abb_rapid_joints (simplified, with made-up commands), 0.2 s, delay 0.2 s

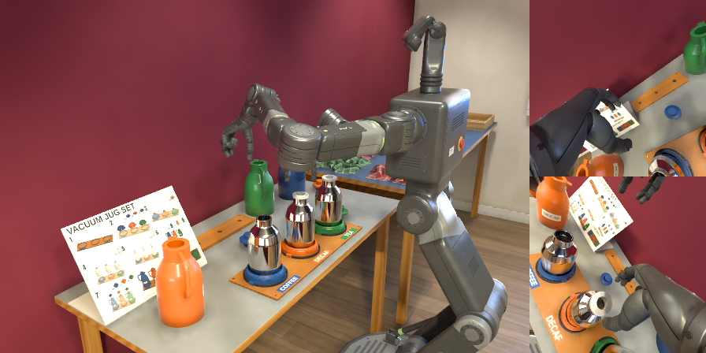R joints 66 -2 -74 106 35 -96 62, 364 155 289, 1 0 -100, 87 50 0, 74, tips 15 2 124, 23 91 126, 6 91 125, -10 40 66, -21 39 60. L joints 93 71 -77 110 73 -75 40, 482 340 402, 1 -1 -100, -100 0 -1, 67, tips 15 -6 124, 24 -88 125, 6 -88 125, -10 -41 66, -22 -39 60. Torso joints 369. Base. Camera -417 1425 811, 56 -76 -33, -81 -59 -2
T_ROB_R: MoveAbsJ [66.0,-1.5,-74.1,106.2,34.6,-96.0,61.8], v10, fine, tool0;
T_ROB_R: g_MoveTo 74.2;
T_ROB_R: Set_thumb [14.7,2.0,124.2];
T_ROB_R: Set_index [23.4,91.4,125.8];
T_ROB_R: Set_middle [6.1,90.9,125.1];
T_ROB_R: Set_ring [-9.9,39.9,66.0];
T_ROB_R: Set_little [-21.0,39.4,59.6];
T_ROB_L: MoveAbsJ [93.2,70.6,-77.4,109.6,72.6,-75.0,40.2], v10, fine, tool0;
T_ROB_L: g_MoveTo 66.8;
T_ROB_L: Set_thumb [14.8,-5.8,124.4];
T_ROB_L: Set_index [24.2,-87.7,125.1];
T_ROB_L: Set_middle [6.5,-87.6,125.4];
T_ROB_L: Set_ring [-9.8,-40.5,66.2];
T_ROB_L: Set_little [-21.5,-38.8,59.8];
Set_torso [369.1];
Set_base [0.0,0.0,0.0];

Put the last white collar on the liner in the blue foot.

T_ROB_R: MoveAbsJ [65.8,-1.0,-73.9,106.3,34.8,-95.7,61.5], v50, fine, tool0;
T_ROB_R: Set_thumb [14.8,1.3,124.2];
T_ROB_R: Set_index [23.3,91.4,125.8];
T_ROB_R: Set_middle [6.0,90.2,125.3];
T_ROB_R: Set_little [-21.6,39.5,59.0];
T_ROB_L: MoveAbsJ [93.3,69.9,-77.5,109.4,72.4,-75.4,40.5], v50, fine, tool0;
T_ROB_L: Set_thumb [14.8,-6.1,124.4];
T_ROB_L: Set_index [24.2,-87.9,125.1];
T_ROB_L: Set_ring [-9.8,-40.6,65.4];
T_ROB_L: Set_little [-21.4,-38.8,59.8];
Set_base [12.7,-9.2,0.0];
